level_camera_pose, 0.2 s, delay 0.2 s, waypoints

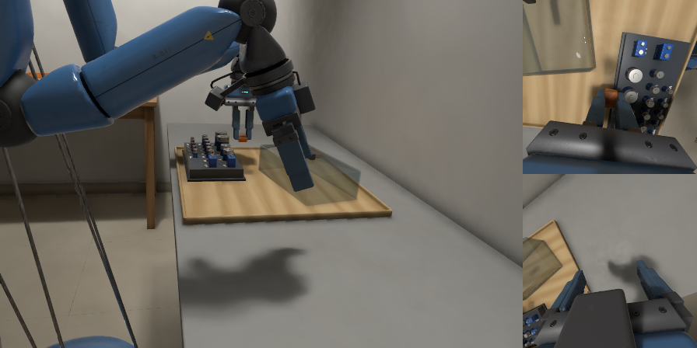R 71 183 590, 41 91 8, -7 12 -99, 94. L -32 253 1048, 3 99 -10, -98 1 -18, 21. Base. Camera 1121, 2 32 95, 100 -7 0
R518546398541591508493512401094 L492563512503599490402501482021 B500500500

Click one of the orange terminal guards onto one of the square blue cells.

L487562491503599487402500478000
